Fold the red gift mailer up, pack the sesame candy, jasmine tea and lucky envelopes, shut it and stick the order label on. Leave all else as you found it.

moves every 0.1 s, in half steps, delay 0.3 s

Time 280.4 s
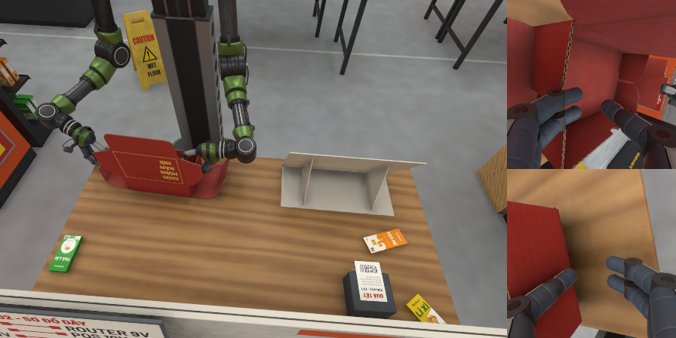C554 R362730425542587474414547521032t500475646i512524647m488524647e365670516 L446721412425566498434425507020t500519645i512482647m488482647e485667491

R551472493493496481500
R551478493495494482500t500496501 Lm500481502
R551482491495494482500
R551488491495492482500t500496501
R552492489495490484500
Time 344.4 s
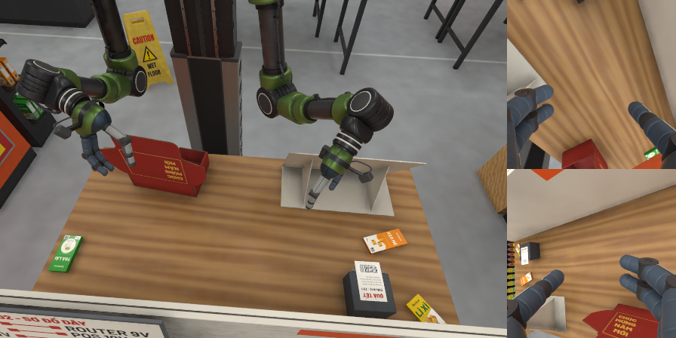C554 R424643352537580453411546507061t500461645i512539646m488538646e401654450 L548661345485598487437480425082t500550646i512451647m488451647e523652427

L613576500507456490500
L613576500508456488500
L613578500508456488500
L615578503508456488500
L615576503508456488500
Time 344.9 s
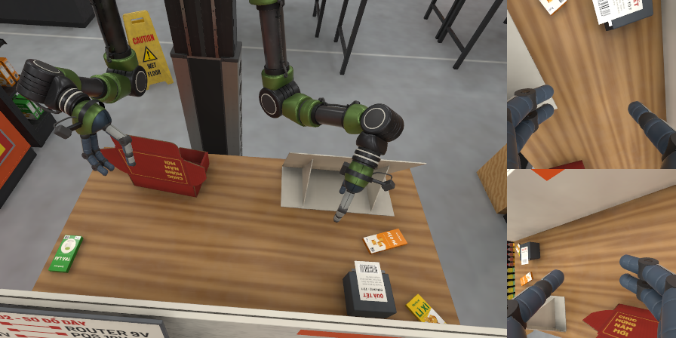C554 R424642352537580453411546507061t500461645i512539646m488538646e401654450 L567675345493599489458487410082t500550646i512451647m488451647e525652428

L614576505508456488500
L614576505508456488500
L616576505508456488500
L615576507506456487500
L615574507507456485500
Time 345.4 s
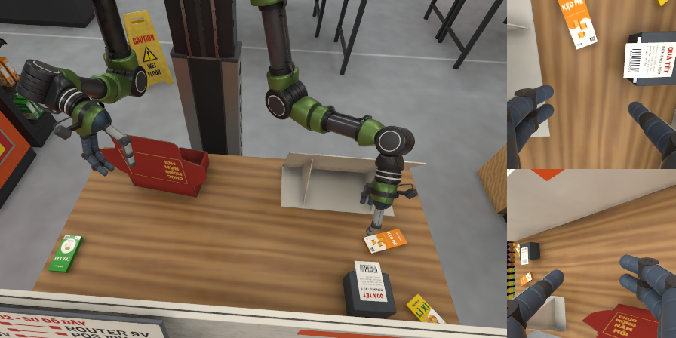C554 R424642352537580453411546507061t500461645i512539646m488538646e401654450 L593692345503600495489496401082t500550646i512451647m488451647e532650424

L614574511507456485500
L608570511506458487500
L577550510503470490500
hold
L515508505
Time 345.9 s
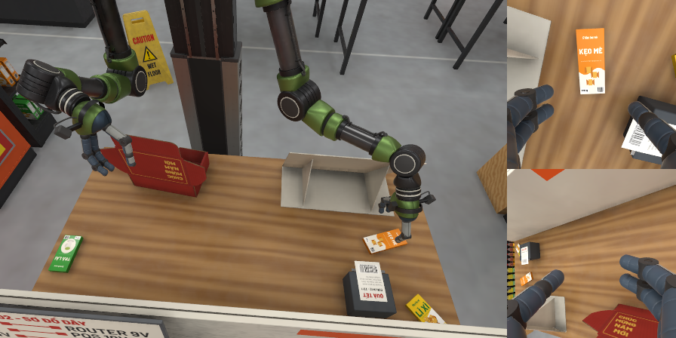C554 R424642352537580453411546507061t500461645i512539646m488538646e401654450 L616707347511599503518501402082t500550646i512451647m488451647e541646419

hold
L499498502501500498500
hold
hold
hold
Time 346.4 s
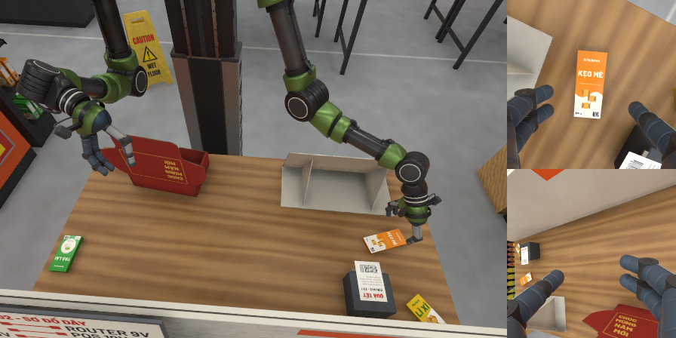C554 R424642352537580453411546507061t500461645i512539646m488538646e401654450 L622711348513599504526501403082t500550646i512451647m488451647e544645417

hold
hold
L497494501
hold
hold
hold
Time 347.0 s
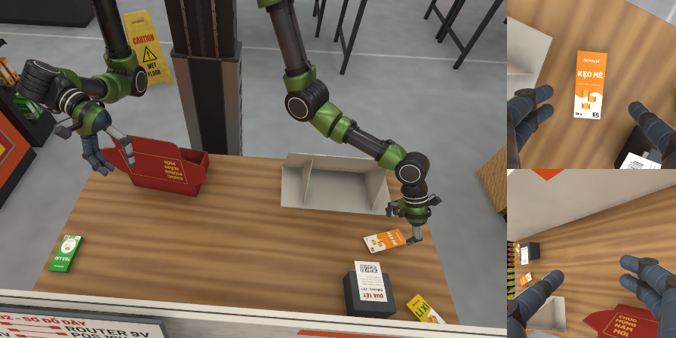C554 R424642352537580453411546507061t500461645i512539646m488538646e401654450 L622711347513599505525501403082t500550646i512451647m488451647e544644417

L497524503t500497500i500503500m500503500
L494550505500498500500
L492572506
L491580503t500496500i500504500m500504500
L492590504t500500499i500501500m500501500
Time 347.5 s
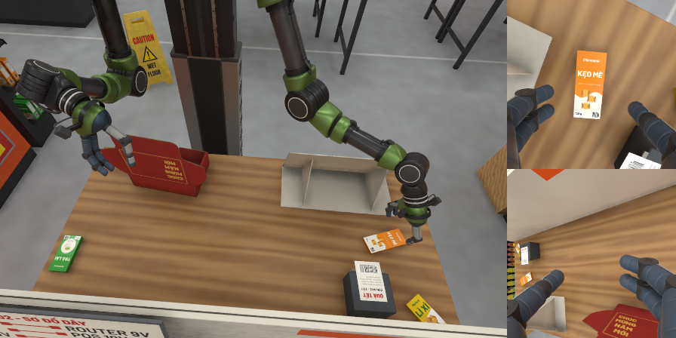C554 R424642352537580453411546507061t500461645i512539646m488538646e401654450 L621714347513599505526502403078t500548646i512453647m488453647e544644417

L495600503t500501500
L497596503i500499500
L499580504
L499550504
L499524504
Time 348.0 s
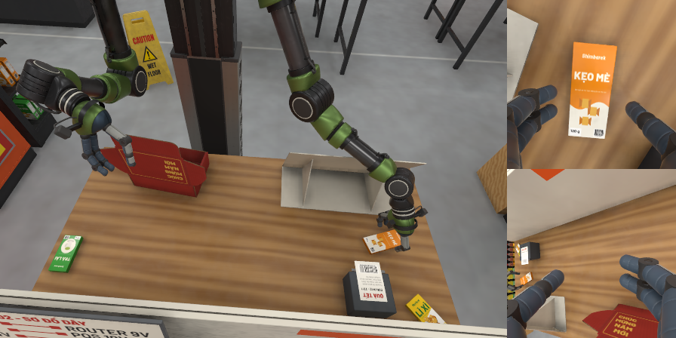C554 R424642352537580453411546507061t500461645i512539646m488538646e401654450 L620730347513599505526502404075t500547645i512455647m488455647e547642414

L497506503
hold
hold
hold
R471530493505500506500t500491500i500508500m500508500 Lt500492500i500508500m500509500
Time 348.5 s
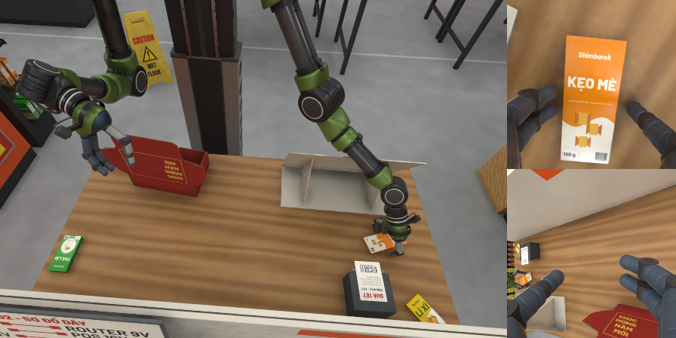C554 R424642352537580453411546507061t500461645i512539646m488538646e401654450 L620739348513599505526502404076t500548646i512454647m488454646e552638410

R442560484509498511500t500489500i500510500m500511500 L499496502t500488500i500512500m500512500
R417584476512498516500m500509500 L497480501t500488500i500512500m500512500
R407592475513498519500 L497458501t500489500i500511500m500512500
R405594476513498519500 L497424501t500496499i500503499m500502499
R405594476513498519500 L491402501t500492498i500505499m500505499
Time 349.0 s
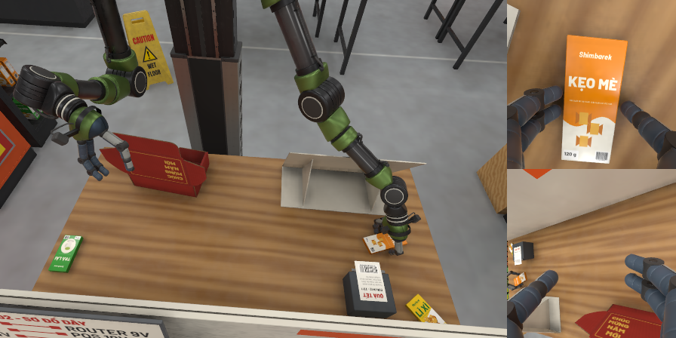C554 R418650350534583456409541508079t500451646i512547646m488547647e400654448 L620739348513599505526502404057t500537646i512464647m488464647e552638410

R404594478513498519500 L453418496499510497500t500486496i500511498m500511498
R404594478515498519500 L409448490501518496500t500487497
R402594477515498519500 L371478490502528494500t500502502i500499501m500499501
R402594477515496519500 L355490494504532495500t500508503i500495502m500496502
R402594479515496519500 L349494506506536495500i500495501
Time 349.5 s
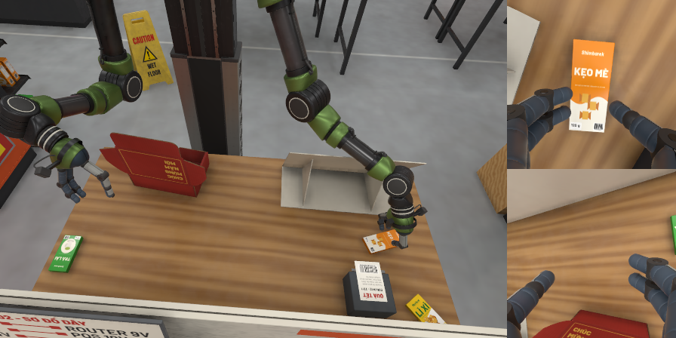C554 R399669345524590465405529510081t500450645i512548646m488549646e397653442 L615724347514599504522501403030t500522643i512476645m488475645e541646417

R402592479513496519500 L350494517507538498500
R403592482513498519500 L350494528509540499500i500499500
R402590484513498519500 L353494533510542501500
R402590484515498519500 L356496538512544502500
R400590483515496519500 L357496540511544504500
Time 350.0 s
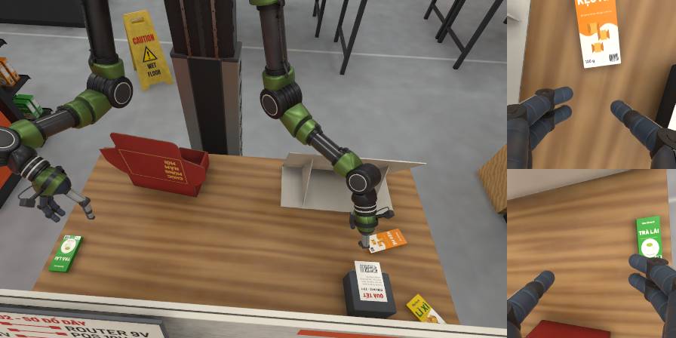C554 R379688340513596474402516509081t500450645i512548646m488549646e391651433 L586723347518598504499505400042t500530646i512471646m488471647e523653429

R400590483515496519500 L356494542511544504500
R406584487513496519500 L358492545509542505500
R431560493 L359488547509542505500
R463532499 L360486552506540506500
R487510502501500504500 L363482555506540506500
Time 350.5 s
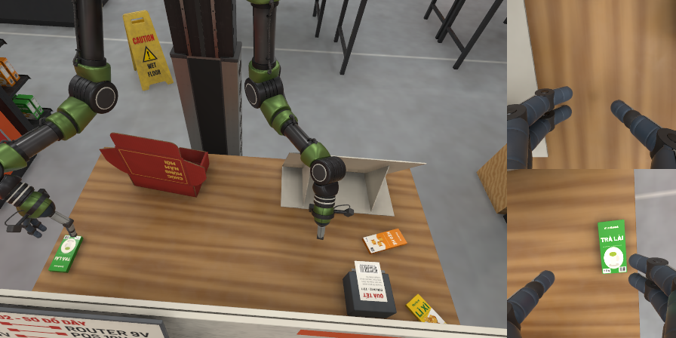C554 R361705336503599483400504508081t500450645i512548646m488549646e385648424 L560722354519598506472511405042t500530646i512471647m488471647e513654441

L364478559505540506500
L367474561505540506500
L370472566505538506500
L373468569505538506500
L375464576502538507500
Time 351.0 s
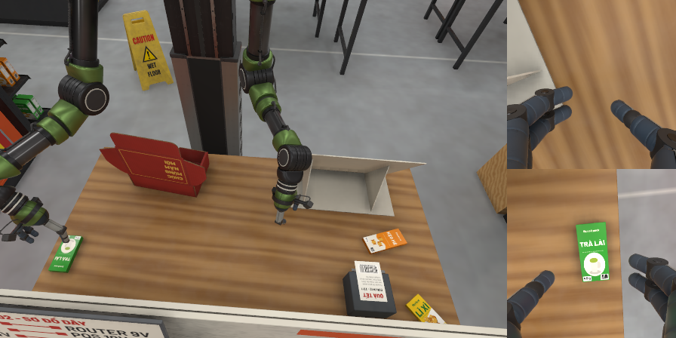C554 R354711336498599486400499507081t500450645i512548646m488549646e381645419 L532718364518598505446514417042t500530646i512471647m488471647e508653456

L380460581502538507500
L385456585500538506500
L390452589500538506500
L395450592500540506500
L398448596499542508500
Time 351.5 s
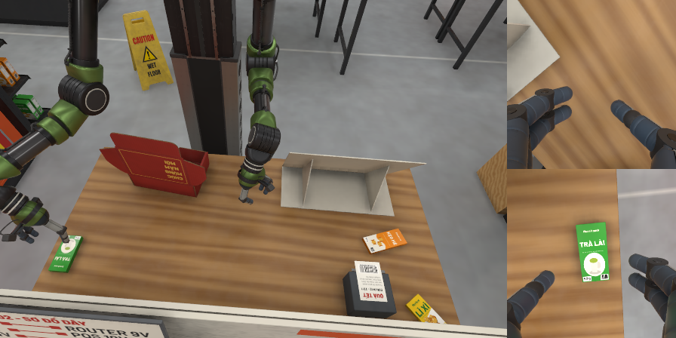C554 R354711336498599486400499508081t500450645i512548646m488549646e381645419 L505711379517599502424514436042t500530646i512471647m488471647e513649476

L399448598499542508500
L399448598499544510500
L398452597499546510500
L392464594496548511500
L386478588496548511500
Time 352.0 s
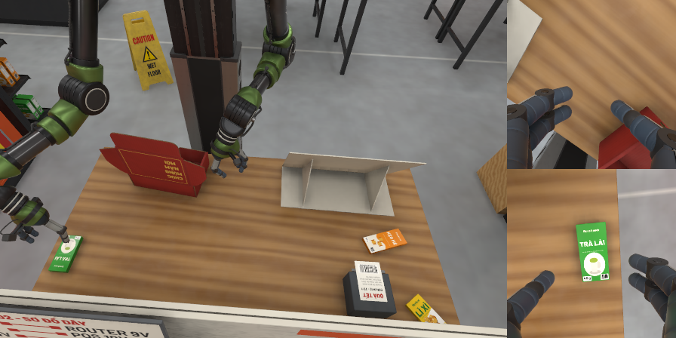C554 R354711336498599486400499508081t500450645i512548646m488549646e381645419 L484700397513599497409510460042t500530646i512471647m488471647e532643483

L377496576496546511500
L369514563496544511500
L361530548494538511500
L358540539495534509500
L357544528494528506500
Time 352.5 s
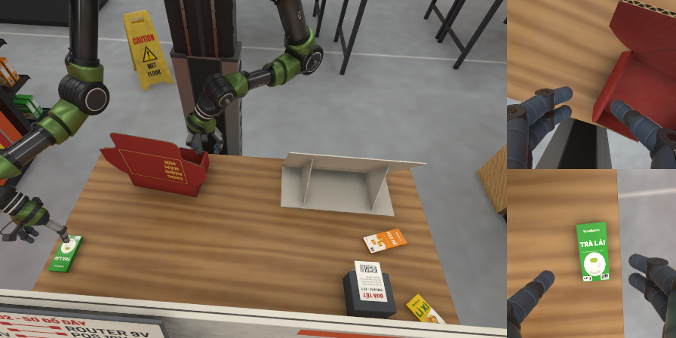C554 R354711336498599486400499508081t500450645i512548646m488549646e381645419 L461696413505599490401504491042t500530646i512471647m488471647e548644467

L355546519492526506500
L355546513492522504500
L362542506492520504500
L400528504
L442516503
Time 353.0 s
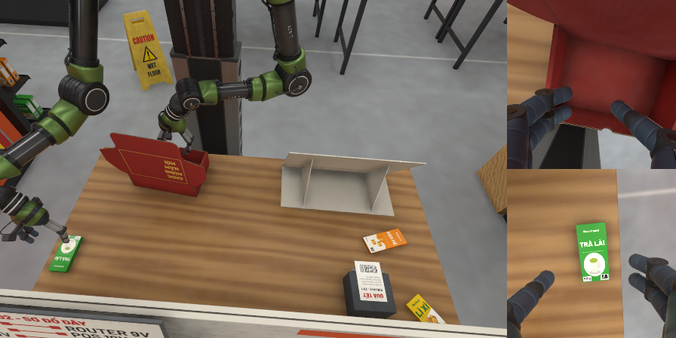C554 R354711336498599486400499508081t500450645i512548646m488549646e381645419 L436704418499599486400501510042t500530646i512471647m488471647e538650453

hold
hold
hold
hold
L502498501
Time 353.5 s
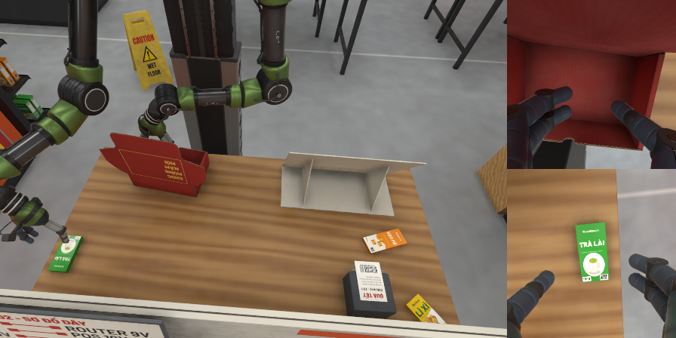C554 R354711336498599486400499508081t500450645i512548646m488549646e381645419 L420709418497599483401500517042t500530646i512471647m488471647e522654446

hold
R502498501
hold
hold
R500524500t500502500i500498500m500498500 L496454507497498501500t500508500i500492500m500492500
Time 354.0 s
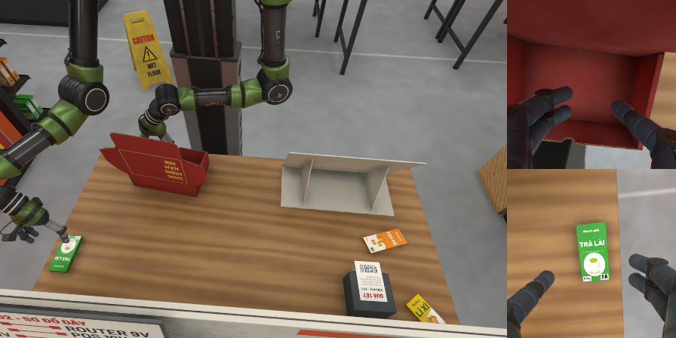C554 R354711336498599486400499508081t500450645i512548646m488549646e381645419 L420709418497599483401500517042t500530646i512471647m488471647e522654446

R496550499t500507500i500494500m500495500 L491406510497494503500t500517500i500483500m500484500
R494572498t500503500i500498500m500498500 L491366510499490504500t500518500i500481500m500482500
R494580500500498500500t500508500i500494500m500493500 L498352506501484504500
R497590501t500498500i500501500m500501500 L513350500501480504500
R499598502m500501500 L526352490501474503500
R501594503t500496500 L547362471504468501500
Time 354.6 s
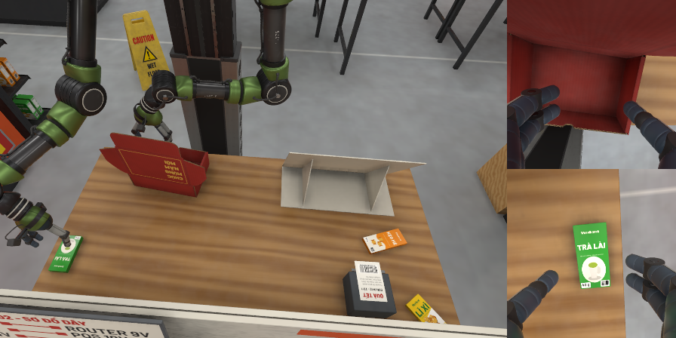C554 R353719335498599486400499507074t500454645i512545646m488546646e380644417 L418695419496598482401498513074t500546646i512455647m488455647e522654446

R501580503 L563376453506462500500
R501550503 L579400431507458498500
L590422415506456494500
L601450402507456492500
R503502503 L606472397507458492500
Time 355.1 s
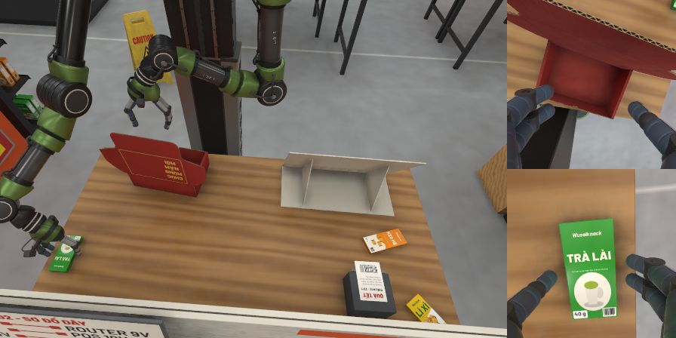C554 R353738335498599486400499507075t500453646i512546646m488545646e373636407 L427665412498599484401496491081t500550646i512451647m488452647e517654445

L611492395507460492500
Rm500501501 L614504398506462489500
L621514402506462489500
Rm500501501 L625518410505464491500
L631522418504464493500
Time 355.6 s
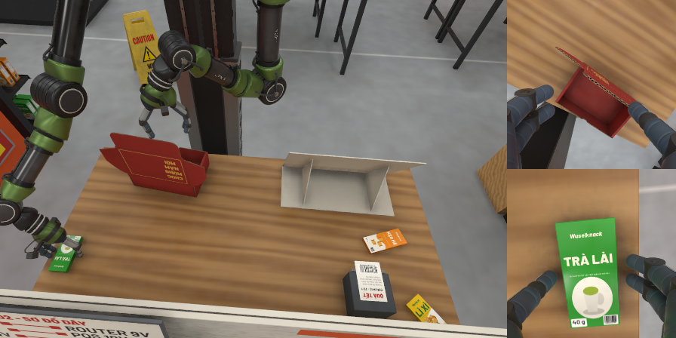C554 R353739335498599486400498507075t500453646i512546646m488546646e373635406 L448659393506599490407502463081t500550646i512451647m488452647e516654447

L634524427504464495500
L638526435504464495500
Rm500502501 L642528444503464497500
L647528454501464496500
L650526464501462498500
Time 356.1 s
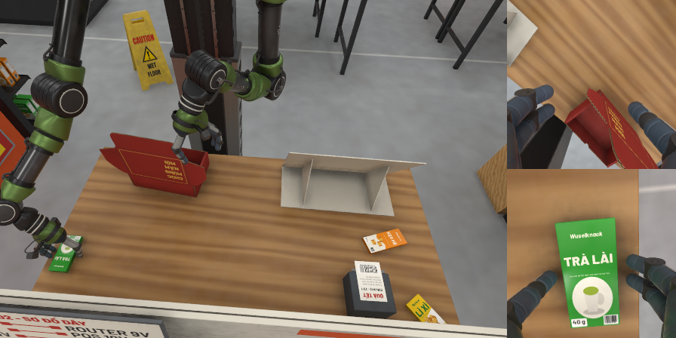C554 R353739335497599486400498507075t500453646i512546646m488546646e373635406 L470662378511599496418507443081t500550646i512451647m488452647e516654451

L651526475499462497500
L653524482497460497500
L653524488495458494500
L653522494495456494500
L654524499495456494500
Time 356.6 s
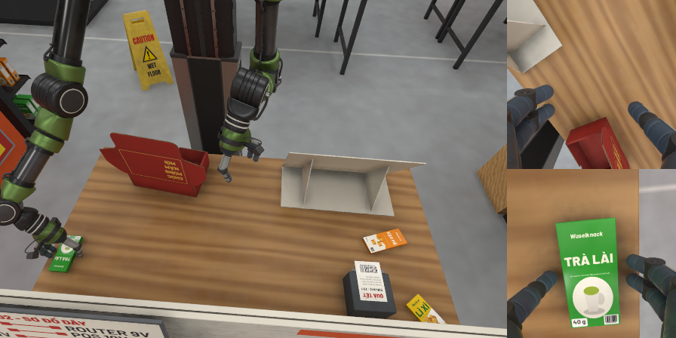C554 R353739335497599486400498507076t500453646i512546646m488546647e373635406 L502668370512599501437508423081t500550646i512451647m488452647e513653458

L653524501494456494500
L654528499494456494500
L652530496492456491500
L652536492494458492500
Rm500502500 L652540485494460492500
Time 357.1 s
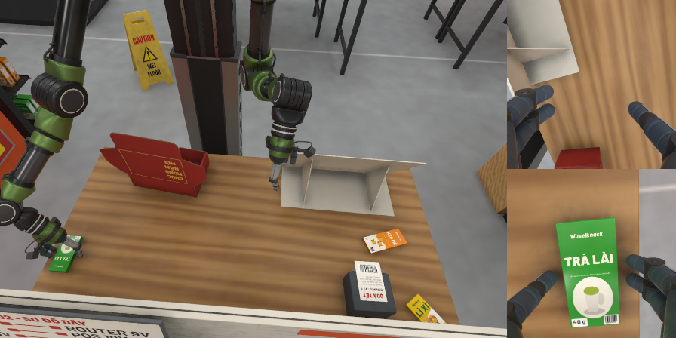C554 R353739335497599486400498507076t500453646i512546646m488546647e373635406 L532672369514599501463506407081t500550646i512451647m488452647e507653458

L647546480494462494500
L645550473495464494500
L643556468495468494500
L639560465497470495500
L638564462497474497500
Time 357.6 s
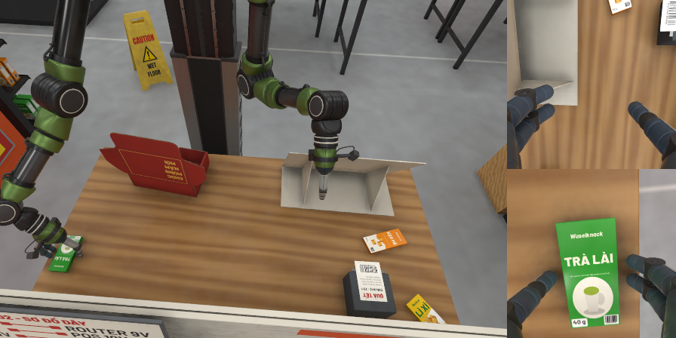C554 R353739335497599486400498507076t500453646i512546646m488546646e373635406 L562680366517599502490504401081t500550646i512451647m488452647e508654449

L637564460497476497500
L635566457496476499500
Rm500502501 L634568456496478499500
L632570456497478501500
L631572458497480503500
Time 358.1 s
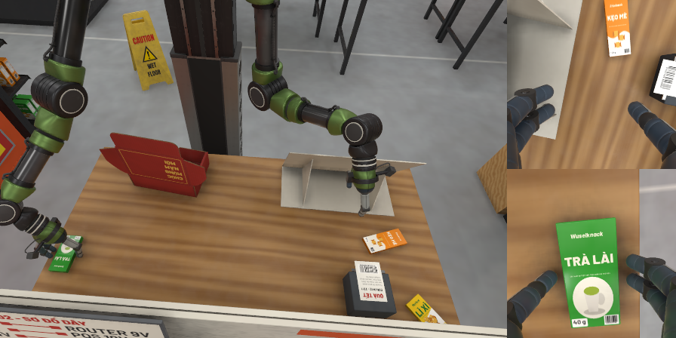C554 R353739335497599486400498507076t500453646i512546646m488546646e373635406 L586691359517598503506502400081t500550646i512451647m488452647e517654438

L630574460499478504500
L622570465499480504500
L589550478499484502500
L550528489
L520510498498496499500
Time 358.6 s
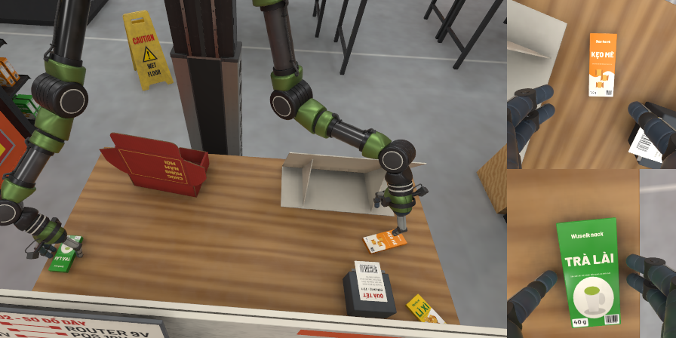C554 R353739335497599486400498507076t500453646i512546646m488546647e373635406 L615706350514599505523502403081t500550646i512451647m488452647e538648421

L504502501
Rm500500501
Rm500501500
Rm500501500 L497514501t500498500i500501500m500501500
Rm500501500 L496538501t500494500i500505500m500504500
